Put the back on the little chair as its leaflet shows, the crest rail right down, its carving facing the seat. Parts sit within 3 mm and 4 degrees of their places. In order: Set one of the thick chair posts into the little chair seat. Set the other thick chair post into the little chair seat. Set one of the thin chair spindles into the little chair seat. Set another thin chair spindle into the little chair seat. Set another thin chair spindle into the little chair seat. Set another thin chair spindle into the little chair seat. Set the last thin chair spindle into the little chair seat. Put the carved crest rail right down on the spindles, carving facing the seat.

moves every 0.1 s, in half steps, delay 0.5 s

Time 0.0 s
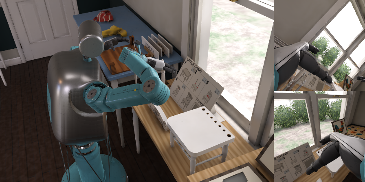C535 R518686551540569561585498447096t515488623i521606624m504606625e503661470 L456703657563493423425521437096t515512623i521394624m504394625e385763632

hold
R500496500 L500496500
R498486499e508506506 L498486499e494486501
R496474499e510506510 L498474499e490472500
R496464499501500498500e506496509 L498464499501500498500e488462499
R498456499e501488506 L497456501e488456504
R500448500e500482507 L498448499e489452509
R500448500e498480506 L500448500e492454509
R500456500e497478505 L500456500e492456504
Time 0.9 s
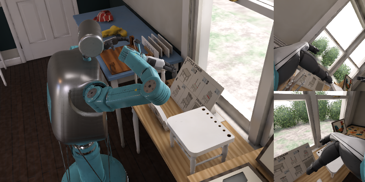C535 R517683551540569561585498447096t515488623i521606624m504606625e505661471 L456700657563493423425521437096t515512623i521394624m504394625e384760632

R500460500e495478504 L500460500e492458502
R500458500e495476504 L500458500e492458502
R500460500e494476501 L500460500e493456500
R500460500e494476501 L500460500e493456500
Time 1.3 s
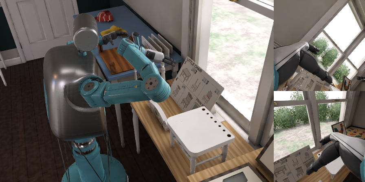C535 R517672551540568561585498447096t515488623i521606624m504606625e504658472 L455689657563493422425522437096t515512623i521394624m504394625e381750634

R502460501e495476504 L500458500e492456502
R502458501e495476504 L502458501e492456502
R500458500e495474504 L502460501e492456502
R500460500e495476504 L500460500e492456502
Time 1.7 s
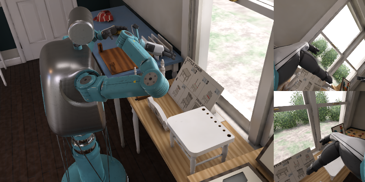C535 R517663551540568561585498447096t515488623i521606624m504606625e503653473 L455680657563493422425522437096t515512623i521394624m504394625e380740634

R502460501e497476505 L500460500e492456502
R502460501e495476504 L500460500e492456502
R500462500e495474504 L500462500e492456502
R500464500e494472501 L500462500e492456502
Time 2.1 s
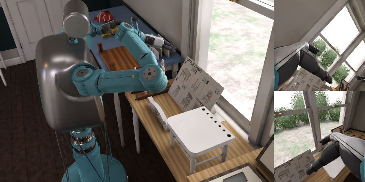C535 R517654551540568561585498447096t515488623i521606624m504606625e502647473 L455671657563493422425522437096t515512623i521394624m504394625e378731635

R503464499500500500500e494472501 L502464501e489456502
R502470501e494474498 L502470501499500502500e488458497
R502482501e494480498 L502480501e488468497
Le491484499
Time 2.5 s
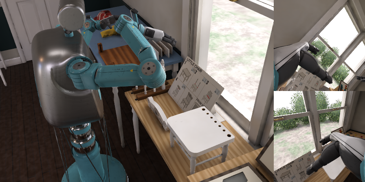C535 R517646551540568561585498447096t515488623i521606624m504606625e501643474 L455664657563493423425522437096t515512623i521394624m504394625e377724635

R501500498499500502500
hold
hold
R499498502
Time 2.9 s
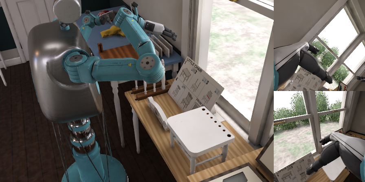C535 R517639551540568561585498447096t515488623i521606624m504606625e500637474 L456657657563493423425521437096t515512623i521394624m504394625e375714635

hold
L500500500 B503495499
B508486497
B514475494
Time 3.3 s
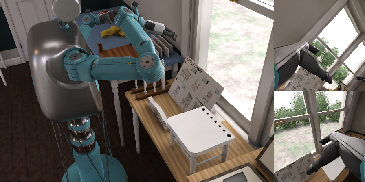C535 R518639551539569561585498447096t515488623i521606624m504606625e500636474 L456656657563493423425521437096t515512623i521394624m504394625e374712635

B520466492
B524458491
B527452489
B530447488
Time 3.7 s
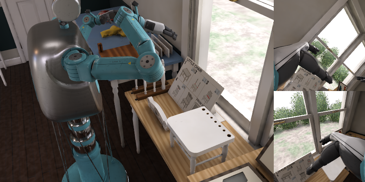C535 R518639551540569561585498447096t515488623i521606624m504606625e500636473 L457656656563493422425521437096t515512623i521394624m504394625e374712634

B531445488
B531445488
B531446487
B529449488
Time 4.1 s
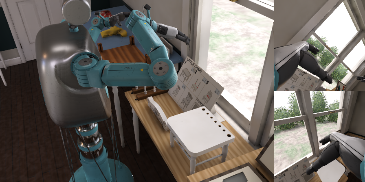C535 R533639535541569560583498445096t515488623i521606624m504606625e511636461 L474656643561493421423521439096t515512623i521394624m504394625e389712624

B526454490
B522461491
R496498502 B518469493
B513479495
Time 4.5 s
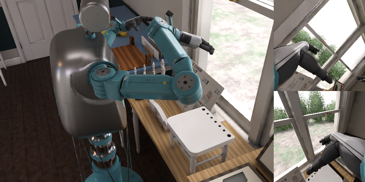C535 R557639509544569558581498441096t515488623i521606624m504606625e534636433 L503656618557493418421521443096t515512623i521394624m504394625e419712602

B507489497
hold
hold
hold
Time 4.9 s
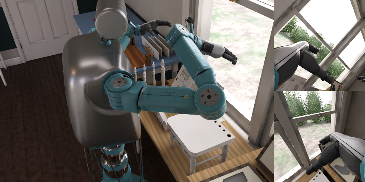C535 R572639490545569557579499439096t515488623i521606624m504606625e546636416 L521656602555493417419521445096t515512623i521394624m504394625e437712588

hold
hold
hold
hold
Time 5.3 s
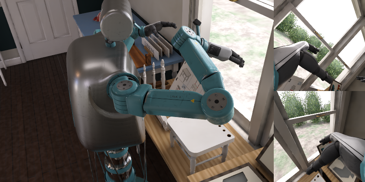C535 R574639488546569556579498438096t515488623i521606624m504606625e548636413 L523656600554493416419521445096t515512623i521394624m504394625e440712586

hold
hold
hold
Li501500500
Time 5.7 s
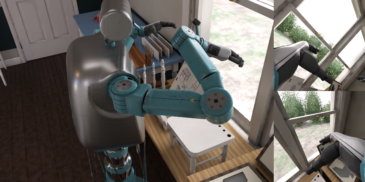C535 R574639488546569556579498438096t515488623i521606624m504606625e548636413 L524656600554493416419521445096t515512623i521394624m504394625e440712586

Li502500500m501500500
Lm502500500
hold
hold
Li501500500
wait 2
R511512491497496498500e490500479 Lt500496501i500508501m500505500
R524526483493490495500e478502447 Lt500490501i500514501m500511500
R532542471490482493500e467516431 Lt500489501i500514500m500512500
R532554464485476490500 Lt500487500i500511500m500512500
R526562462483472489500 Lt500488500i500512500m500512500
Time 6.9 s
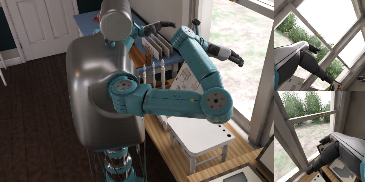C535 R574639488546569556579498438096t515488623i521606624m504606625e548636413 L524656599554493416419521445096t515512623i524395624m506394625e440712586

R518560464482470488500 Lt500488500i500513500m501512500
R511558466482470488500 Lt500487500i500512500m501512500
R506556470482470488500 Lt500489500i500510500m500512500
R502554472482470488500 Lt500490500i500505500m500511500
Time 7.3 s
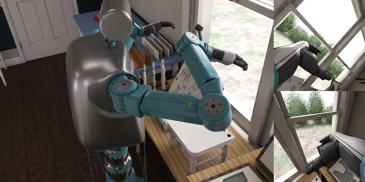C535 R579646483543571556584492446096t515488623i521606624m504606625e542640400 L524656599554493416419521445079t515502624i524410625m506405625e440713586

R499552473482470488500 Lt500493500i500504500m500505500
R496550473482470488500 Lt500497500m500503500
R496548473482470488500 Lt500501500i500501500
R494548474482470488500 Lt500496499i500503499m500504499
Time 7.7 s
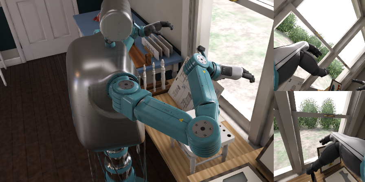C535 R582657477538574555591479465096t515488623i521606624m504606625e533645388 L524656599554493416419521445053t515489624i524423625m507418625e440713586

R493550476482470488500 Lt500498500i500499500m500501500
R491550474481470489500 Lt500496500i500501500m500501500
R490550476481470489500 Lt500500501i500499500m500499500
R490550476482470488500 Lt500501500m500499500
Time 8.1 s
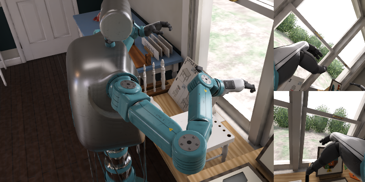C535 R582670470532579552594466493096t515488623i521606624m504606625e519648376 L524656599554493416419521445035t515479624i524429625m507428625e440713586

R488552475482470488500 Li500499500
R486552474482470488500
R484554474481470489500
R482560473481472489500
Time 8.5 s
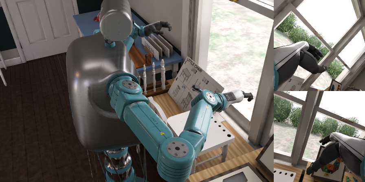C535 R580681464529584547589459520096t515488623i521606624m504606625e510647372 L524656599554493416419521445031t515476624i524430625m507430625e440713586

R480562472482472488500
R479562471483474489500
R479560474486476493500
R483550479489482495500
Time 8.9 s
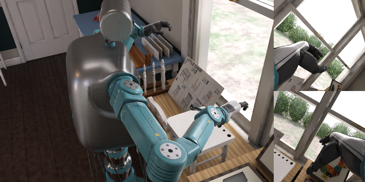C535 R577692459527587541577455545096t515488623i521606624m504606625e505646369 L524656599554493416419521445033t515478624i524429625m507429625e440713586

R487536484493488495500
R492520490
R498508496497498501500
hold
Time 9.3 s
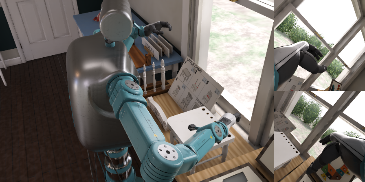C535 R573706453527590535563456564096t515488623i521606624m504606625e503646369 L524656599554493416419521445033t515478624i524429625m507429625e440713586

hold
R500500500500500500500
L500498500498500499500
R500500500 L503494499493502500500
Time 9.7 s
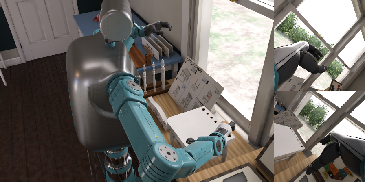C535 R571712449527590534557457570096t515488623i521606624m504606625e503647369 L524656599554493416419521445033t515478624i524429625m507429625e440713586

L504486498484506499500e501498506
L506478499478508497500e502496508
L507470500469512496500e503496509
L512462501459514496500e504494512
L512458503451518498500e505494513
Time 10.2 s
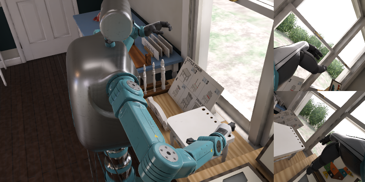C535 R571712449527591533557458571096t515488623i521606624m504606625e503647369 L524656599554492416419521445033t515478624i524429625m507429625e440713586

L513456509442522499500e507494515
L517456514434526501500e508492517
L521458522426532502500e506490519
L527462531418536507500e508490520
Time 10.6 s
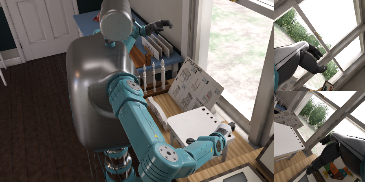C535 R571712450527591533557458571096t515488623i521606624m504606625e503647369 L525650599547475416415512449033t515478624i524429625m507429625e440712588

L535472541410538511500e508488520
L543484547403540514500e507488522
L553502553396544518500e506486523
L563522557390546522500e506484526
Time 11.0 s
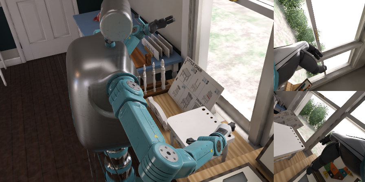C535 R571712450527591533557458571096t515488623i521606624m504606625e503647369 L528639602533439428407492464033t515478624i524429625m507429625e442710592

L573546560385546526500e506482526
L581572555380544530500e505480528
L582598546375542534500
L580626535371536536500
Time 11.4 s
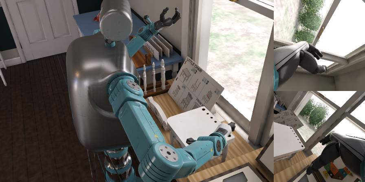C535 R571712450527591533557458571096t515488623i521606624m504606625e503647369 L536633613525406475404473506033t515478624i524429625m507429625e444707597

L573648521371528540500
L560660505371520543500
L542666492373510544500e506468538
L524662480379500546500e508462542
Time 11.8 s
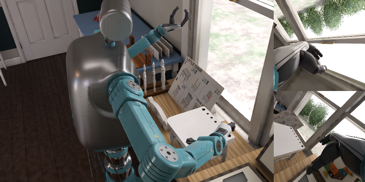C535 R571712450527591533557458571096t515488623i521606624m504606625e503647369 L553645628545422543420485558033t515478624i524429625m507429625e446703602

L504648476386490546500e512460540
L489628473397480544500e516458537
L479606478410470540500e517452538
L471580490422462536500e520448538
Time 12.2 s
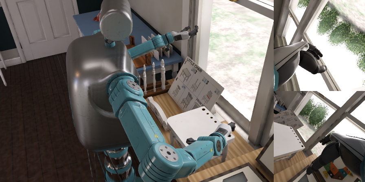C535 R571712450527591533557458571096t515488623i521606624m504606625e503647369 L567675633568489573431523568033t515478624i524429625m507429625e448700606

L466556503434454533500e520446538
L463536518446448529500e520444535
L460520531457444524500e515442532
L456508543466442518500e510442528
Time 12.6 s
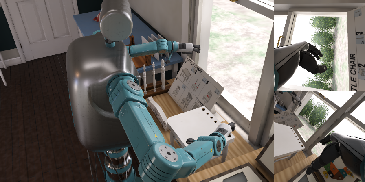C535 R571712450527591533557458571096t515488623i521606624m504606625e503647369 L568713626550572548413543526033t515478624i524429625m507429625e451691615

L451502551472438512500e505446525
L447498556478436511500e500450522
L445494559483436508500e498452518
L443492558487438505500e494456515
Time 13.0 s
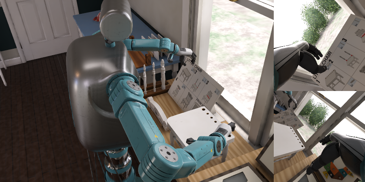C535 R571712450527591533557458571096t515488623i521606624m504606625e503647369 L559726627519596521405523477033t515478624i524429625m507429625e455679623

L443490555491442503500e491462513
L443490551495446504500e490468510
L447490549496450502500e490472508
L452490542497456501500e491476506
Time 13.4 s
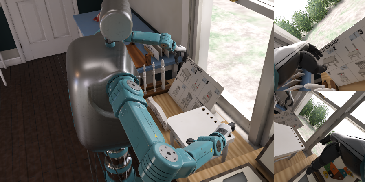C535 R571712450527591533557458571096t515488623i521606624m504606625e503647369 L547726638503600506425506434033t515478624i524429625m507429625e455668628

L456492536500462500500e489480505
L462492527502468501500e491484503
L471494521500476500500e493488503
L480496515500484500500
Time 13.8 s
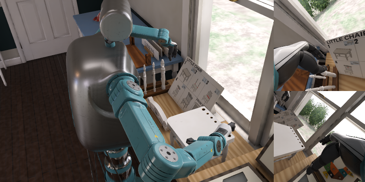C535 R571712450527591533557458571096t515488623i521606624m504606625e503647369 L535724649499600500459500409033t515478624i524429625m507429625e452660630

L490498508500490500500
L496498502
hold
hold
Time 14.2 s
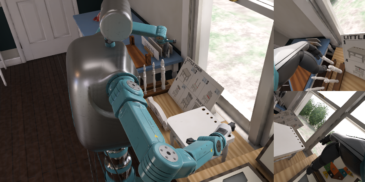C535 R571712450527591533557458571096t515488623i521606624m504606625e503647369 L527723655500600500483500402033t515478624i524429625m507429625e450657631

hold
L500518500
L499536502
L499552504
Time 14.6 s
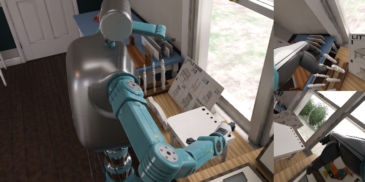C535 R571712450527591533557458571096t515488623i521606624m504606625e503647369 L524722658500600499491499400033t515478624i524429625m507429625e450656631

L498558506
L498562503
L499562502
L500560500
L500556500
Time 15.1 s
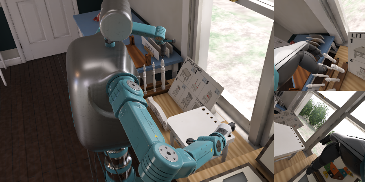C535 R571712450527591533557458571096t515488623i521606624m504606625e503647369 L523727658500600499491499400033t515478624i524429625m507429625e451659630

L500546500
L500534500
L500518500
L500506500
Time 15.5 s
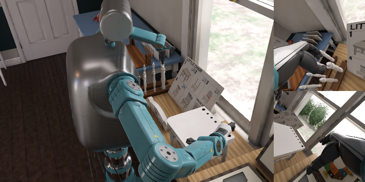C535 R571712450527591533557458571096t515488623i521606624m504606625e503647369 L523740659500600499491499400033t515478624i524429625m507429625e454664629

hold
hold
Lt500497500i500502500m500502500
Lt500495500i500504500m500505500
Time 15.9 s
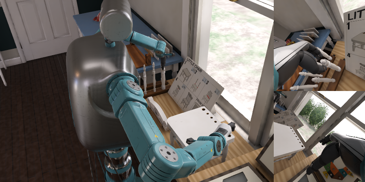C535 R571712450527591533557458571096t515488623i521606624m504606625e503647369 L523749659500600499491499400033t515478624i524429625m507429625e456668627

hold
Lt500496500i500504500m500505500
Lt500496500i500504500m500505500
Lt500496500i500504500m500505500
Lt500496500i500504500m500505500
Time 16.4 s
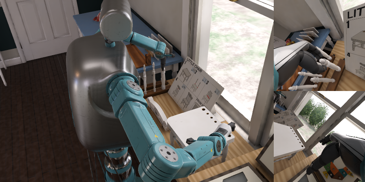C535 R571712450527591533557458571096t515488623i521606624m504606625e503647369 L523750659500600499491499400029t515475624i524431625m507431625e456668627

Lt499496500i500504500m500505500
Lt499496500i500504500m500505500
Lt500496500i500504500m500505500
Lt500501500i500505500m500505500
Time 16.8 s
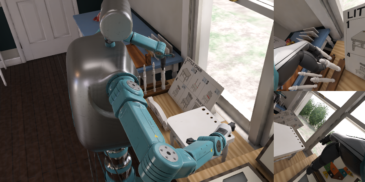C535 R571712450527591533557458571096t515488623i521606624m504606625e503647369 L523750659500600499491499400019t516470624i524436625m507437625e456668627

Lt500497499i500501500m500501499
Lt501489497i499503499m499503498
Lt502481494i498505498m499505497
Lt502481493i498508496m499507496
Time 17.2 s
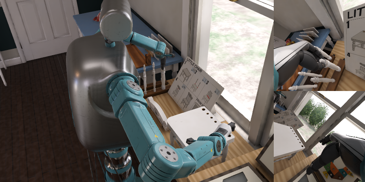C535 R571712450527591533557458571096t515488623i521606624m504606625e503647369 L523750659500600499491499400010t515467625i524440625m507443626e456668627

Lt502483494i498511496m500508496
hold
Lm500507497
Lt501484494
